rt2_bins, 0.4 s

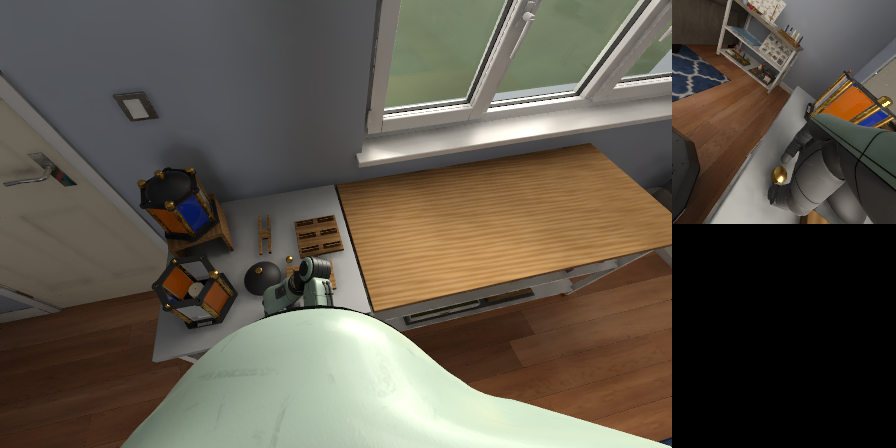R 402 108 759, 0 0 -100, -4 100 0, 22, tips 19 27 149, 20 85 150, 8 52 90, -13 48 80. Base. Camera 100 -13 1667, 56 -10 -82, -18 -98 0

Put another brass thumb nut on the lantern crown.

0 128 128 128 128 128 128 227 128 134 128 128 123 128 128 128 128 128 128 128 128 128 128
